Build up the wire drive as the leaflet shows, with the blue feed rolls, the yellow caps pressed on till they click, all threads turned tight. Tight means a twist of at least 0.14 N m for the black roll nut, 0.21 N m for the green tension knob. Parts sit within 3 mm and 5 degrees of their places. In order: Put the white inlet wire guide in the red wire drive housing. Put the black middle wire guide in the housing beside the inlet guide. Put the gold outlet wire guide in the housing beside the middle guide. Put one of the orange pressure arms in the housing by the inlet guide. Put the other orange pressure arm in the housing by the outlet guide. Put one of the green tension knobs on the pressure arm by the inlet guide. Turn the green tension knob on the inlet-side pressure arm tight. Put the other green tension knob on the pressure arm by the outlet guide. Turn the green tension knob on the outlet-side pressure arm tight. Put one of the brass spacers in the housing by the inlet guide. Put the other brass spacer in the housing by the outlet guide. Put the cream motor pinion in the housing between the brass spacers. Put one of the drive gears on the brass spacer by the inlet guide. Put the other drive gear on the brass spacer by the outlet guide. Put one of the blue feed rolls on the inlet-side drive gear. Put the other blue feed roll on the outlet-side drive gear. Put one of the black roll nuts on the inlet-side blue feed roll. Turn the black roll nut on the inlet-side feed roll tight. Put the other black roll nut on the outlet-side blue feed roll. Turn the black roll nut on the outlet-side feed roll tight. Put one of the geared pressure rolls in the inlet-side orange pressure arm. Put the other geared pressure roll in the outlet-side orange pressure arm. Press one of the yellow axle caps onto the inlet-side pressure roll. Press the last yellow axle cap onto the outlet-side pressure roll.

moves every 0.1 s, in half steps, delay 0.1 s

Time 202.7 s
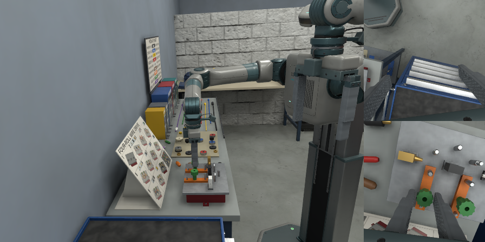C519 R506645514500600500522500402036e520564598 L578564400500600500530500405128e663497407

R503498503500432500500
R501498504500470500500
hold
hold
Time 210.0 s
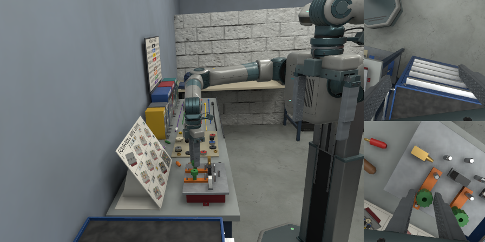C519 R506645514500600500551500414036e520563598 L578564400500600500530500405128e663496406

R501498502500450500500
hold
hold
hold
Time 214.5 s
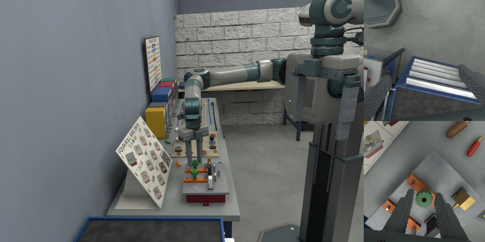C519 R506645515500600500586500551040e520565598 L578564400500600500530500405128e663497407

hold
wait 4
R503498500
hold
hold
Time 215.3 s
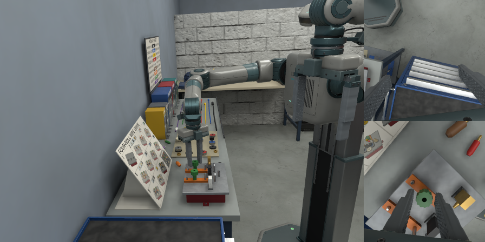C519 R506645514500600500586500551040e520565598 L578564400500600500530500405128e663497407

hold
hold
R501478504
R504456507500498500500
R511436525498490501500
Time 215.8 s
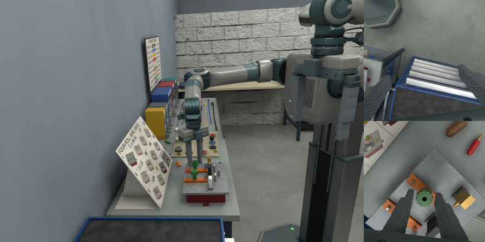C519 R506644514500600500586500551040e520564598 L578564400500600500530500405128e663497407

R519434547500480500500
R530458575500462500500
R538488594500446500500
R544514610500438500500e502502601
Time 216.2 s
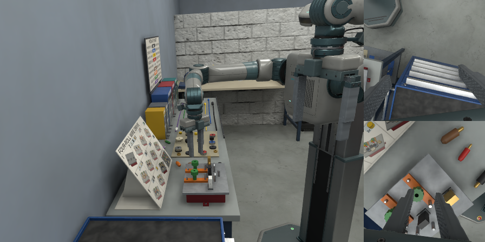C519 R509635522500600500578500563040e520559609 L578564400500600500530500405128e663497407

R546522616502436499500e507506607
R547524620502436499500e513506607
R549524619502432499494
R550526620502430499500
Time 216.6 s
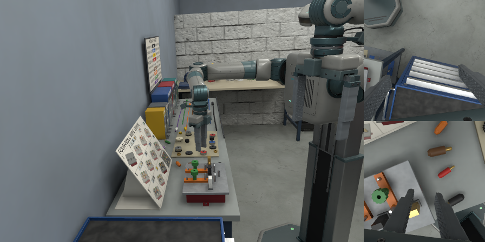C519 R517638541499600500549501587037e522560628 L578564400500600500530500405128e663497407

R550526620502430499500
R550526620500430497500
R549526619500430497500
R549528619500428497500e547506610
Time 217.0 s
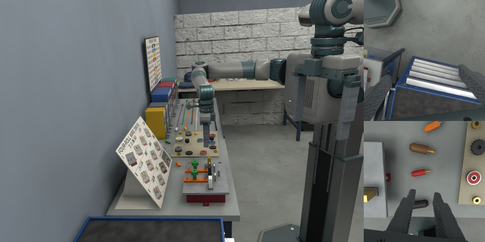C519 R525643561499600500509500600034e527562648 L578564400500600500530500405128e663497407

R549528619500430500500
R546532616500444500500
R544538607500460500500
R539540593502476499500
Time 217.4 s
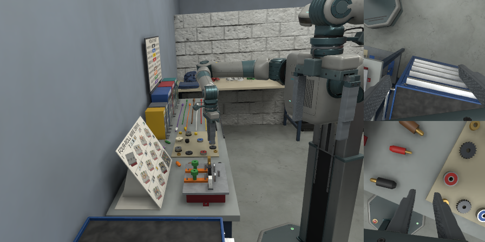C519 R533648581500600499472500596034e537564667 L578564400500600500530500405128e663497407

R532538575
R523530554
R516522537
R508512519
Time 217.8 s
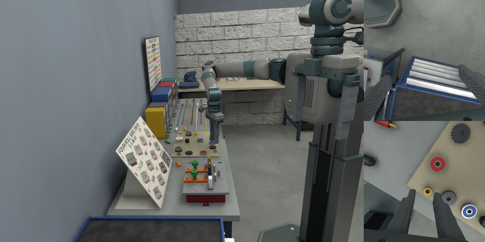C519 R538655593500600500464500593034e544567676 L578564401500600500530500405128e663497407

R505504509
hold
hold
hold
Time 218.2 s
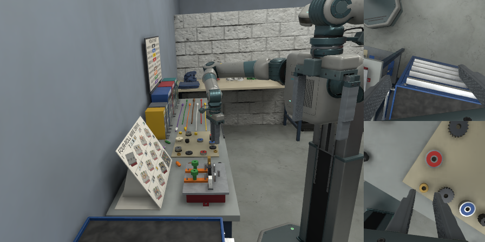C519 R538656595500600500464500593034e545567677 L578564400500600500530500405128e663497407

R503520500
R502542499e492514491
R503562500
R502566499
R503558500
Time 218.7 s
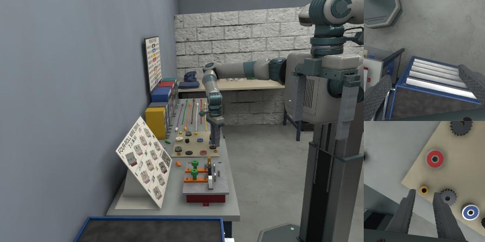C519 R538663595500600500464500593034e544571675 L578564400500600500530500405128e663497407

R503542500
R501524502
hold
hold
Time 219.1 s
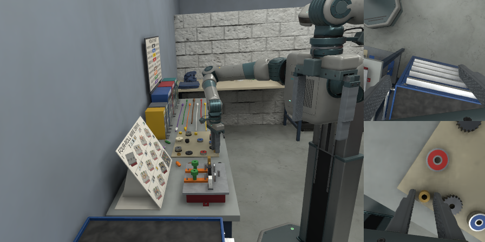C519 R538670595500600500464500593034e544574674 L578564400500600500530500405128e663497407

hold
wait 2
R503498500500500500466
hold
hold
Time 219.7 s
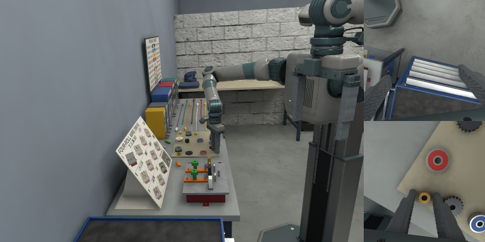C519 R538670595500600500464500593021e544574674 L578564400500600500530500405128e663497407

R501498502
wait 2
R501478502
R501454502
R502416499
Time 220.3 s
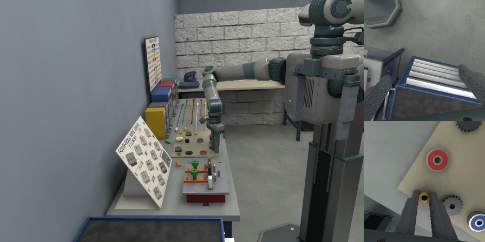C519 R538667595500600500464500593020e544572675 L578564400500600500530500405128e663497407

R502392493e498446507
R497384463500494500500e476442478
R494396429500486500500e450448435
R487424390502472499500e425460396
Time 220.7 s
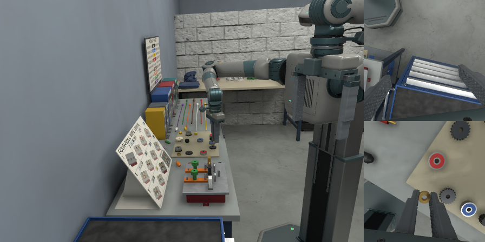C519 R538649590500600500462500592020e541564673 L578563401500600500530500405128e663497407

R484450367502462499500
R482468352500454500500
R484476348498452501500
R485478350498450501500e443488346 Le496500501
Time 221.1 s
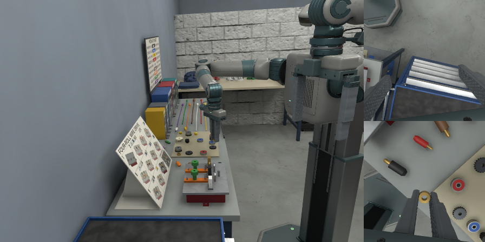C519 R534643566500600501440500580020e528560649 L577564400500600500530500405128e663497407

R485476350498452501500e453488346
R485476350497452500500e465486348 Le496494501
R484476348497452500500e475488350
R482478350497450500500
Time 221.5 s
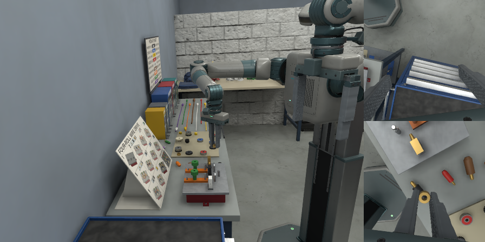C519 R532639540501600501420500560020e521558623 L578564400500600500530500405128e663496407

R482476350498450501500
R482474350497452503500
R483478351497452503500
R484482361497456503500
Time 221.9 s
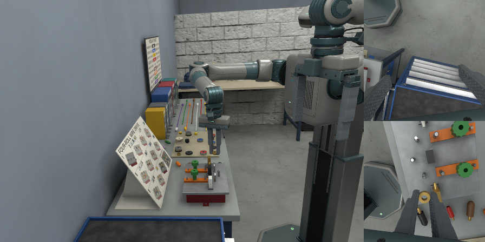C519 R528635514501600501406500534020e520557597 L578564400500600500530500405128e663497407

R486490375498462501500
R489510404498474501500
R491530434498486501500
R494540465
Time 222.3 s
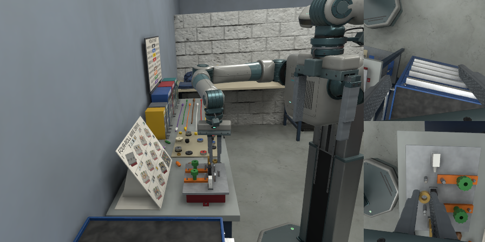C519 R526636495501600501401500517020e524558579 L578564400500600500530500405128e663497407

R497536487
R499522498
hold
hold
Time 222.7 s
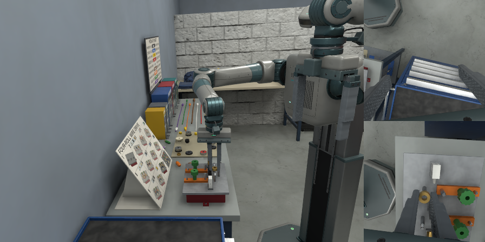C519 R525641493500600500401500516020e524562577 L578564400500600500530500405128e663497407

hold
hold
hold
R501500504
R502504506
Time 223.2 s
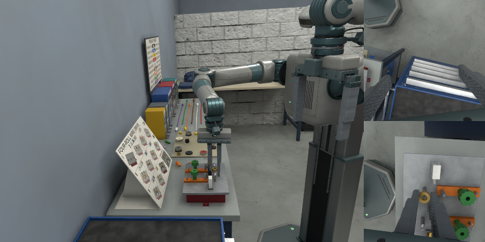C519 R525641493500600500401500516020e524562577 L578564400500600500530500405128e663497407

R502510506
R504512505
R503512503
R501512502
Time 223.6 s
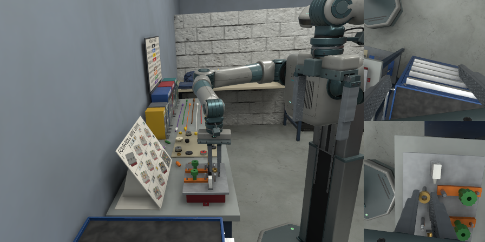C519 R526643493500600500401500516020e524563578 L578564400500600500530500405128e663497407

R501512502
R503512503
R503512503
R503512503
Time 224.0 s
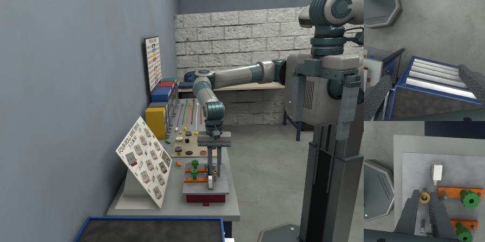C519 R526645493500600500401500516020e524564577 L578564400500600500530500405128e663497407

R501512502
R501512502
R503514503
R503514503
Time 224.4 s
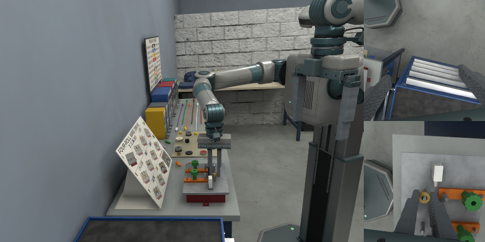C519 R526648493500600500401500517020e524566577 L578564400500600500530500405128e663497407

R503514503
R503512503
R503512503
R503512503
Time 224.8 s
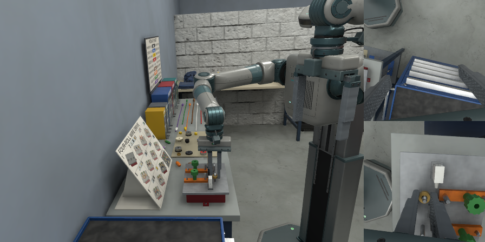C519 R526650493500600500401500516020e524568577 L578564400500600500530500405128e663497407

R503512503
R503512503
R503512503
R503514503
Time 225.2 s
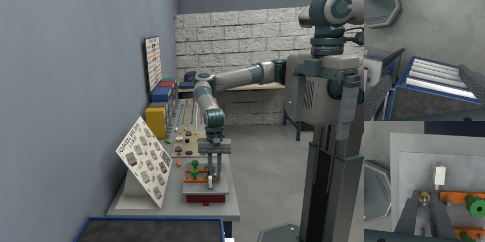C519 R526653493500600500401500517020e525569577 L578564400500600500530500405128e663497407

R503510503
R503506503
hold
hold
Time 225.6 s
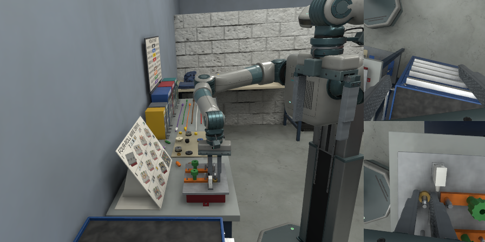C519 R526654493500600500401500517020e525570577 L578564400500600500530500405128e663497407

R503498503
hold
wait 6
R503498503500500500510
hold
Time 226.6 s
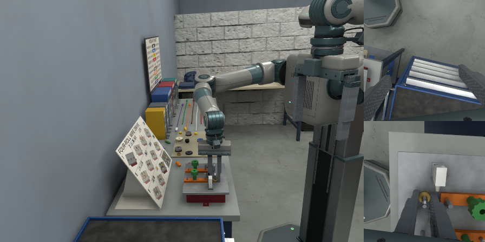C519 R526654493500600500401500517029e525570577 L578564400500600500530500405128e663497407

hold
hold
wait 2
R500478503
R500454503
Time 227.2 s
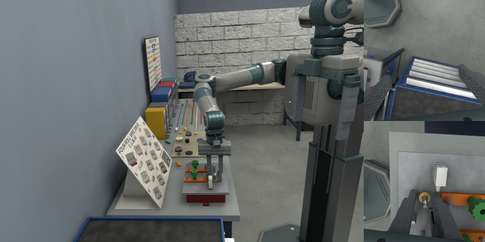C519 R526654493500600500401500516030e525570577 L578564400500600500530500405128e663497407

R500414503
R499392511
R485400547
R467428588
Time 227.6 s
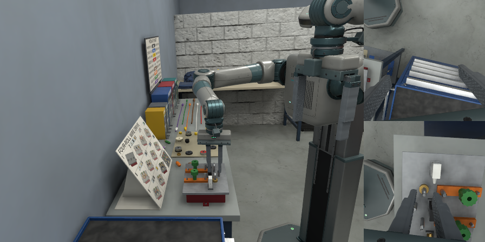C519 R525638495500600500401500516030e523560580 L578564400500600500530500405128e663497407

R452468625
R445494642
R443512649
R443516649502500499504
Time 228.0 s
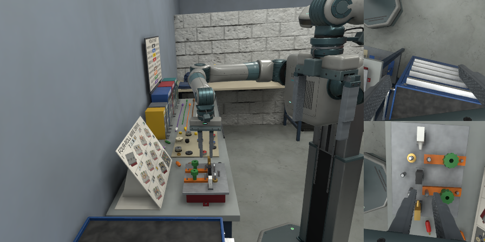C519 R516635517500600500401500516030e520558602 L578564401500600500530500405128e663497407

R443518649
R444518647e510506628
R443518649500500500500e517504630
R443516649
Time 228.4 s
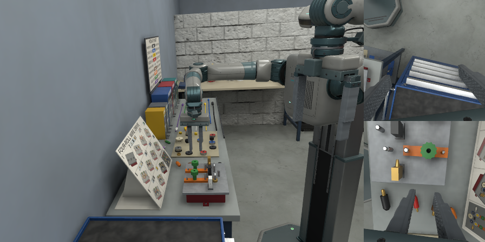C519 R506639542500600500401500516034e521560625 L578564400500600500530500405128e663498407

R441516650
R443518649
R441518647
R443518646
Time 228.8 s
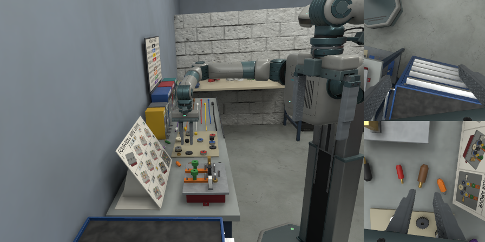C519 R496642567500600499401500516034e526561646 L578564400500600500530500405128e663497407

R447524638
R453534624e530514563
R466548592e521516540 Le491502502
R478558561
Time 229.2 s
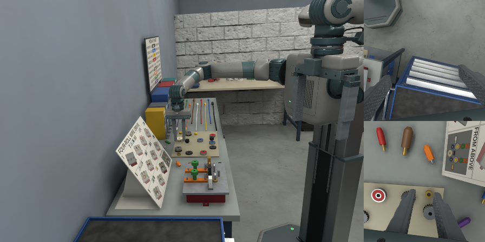C519 R487647588500600499401500516034e532564659 L578563401500600500530500405128e663497407

R490556532
R495540512
R501522504
hold
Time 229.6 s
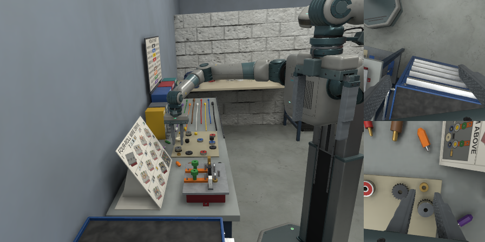C519 R485656592500600500401500516034e533567660 L578564400500600500530500405128e663498407

hold
hold
hold
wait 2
R500498500
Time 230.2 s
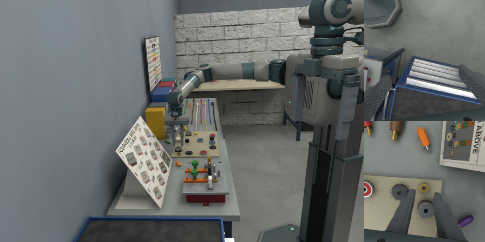C519 R485656592500600500401500516034e533567660 L578564400500600500530500405128e663498407

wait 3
R503520500e497504490 Le492490497
R506542500e494516484
R506562500e495522485
R503568500e495530485
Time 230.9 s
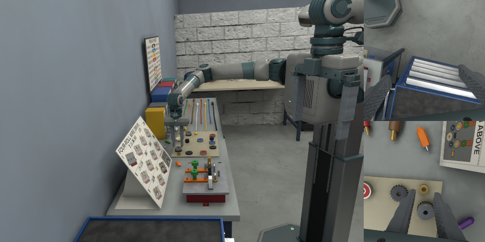C519 R486660591500600500401500516034e533569658 L578563400500600500530500405128e663496407

R501558502e495530485
R501542502
R503522500
hold
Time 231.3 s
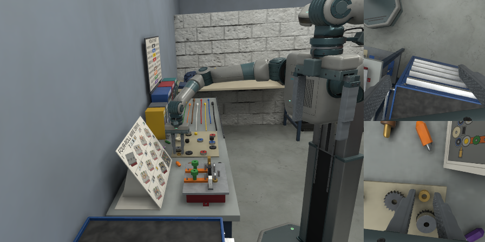C519 R486670591500600500401500516034e532573657 L578564400500600500530500405128e663496407

hold
hold
hold
R501500502500500500466
hold
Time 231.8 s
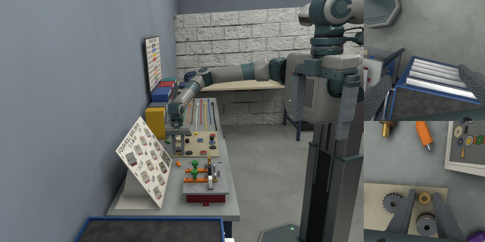C519 R486670591500600500401500516034e532573657 L578564400500600500530500405128e663496407

hold
R503498503
hold
hold
hold
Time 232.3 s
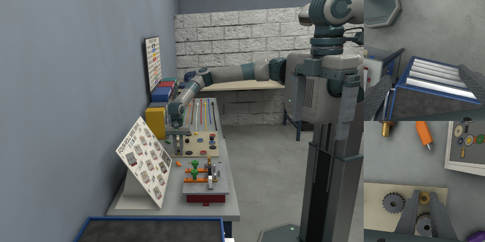C519 R486671592500600500401500516020e532573657 L578564400500600500530500405128e663496407

R501476502
R503452500
R502416499
R505392493
R518384469
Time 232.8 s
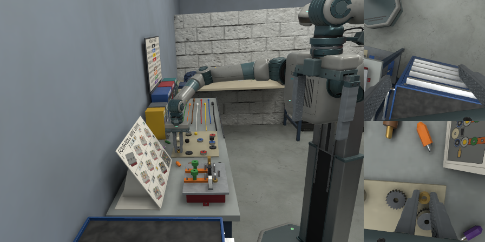C519 R486662591500600500401500516020e533568659 L578564400500600500530500405128e663496407

R536392438
R554420404e473462450
R563446380
R570466369
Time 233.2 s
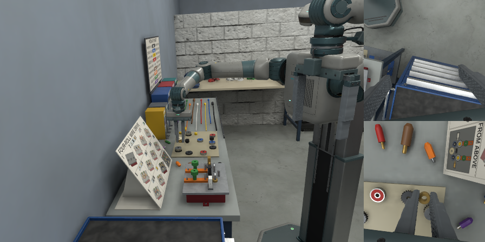C519 R492645580499600500401500517020e530561653 L578564401500600500530500405128e663497407

R573472367
R573474367
R574474368e466490392
R574474368e471490383
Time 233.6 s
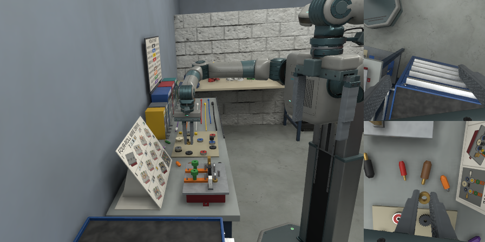C519 R503641557500600500401500517020e523560636 L578564400500600500530500405128e663496407

R573474367e476486376
R573474367
R570474369
R568478376
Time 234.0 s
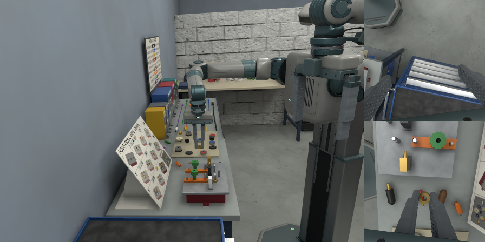C519 R516636534500600501401500517020e520557615 L578564400500600500530500405128e663496407

R563486389
R548508414
R534528442
R519538470
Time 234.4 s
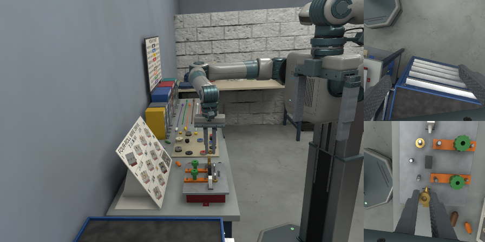C519 R525635516500600501401500516020e520558599 L578564400500600500530500405128e663496407

R510534487
R503522497
hold
hold
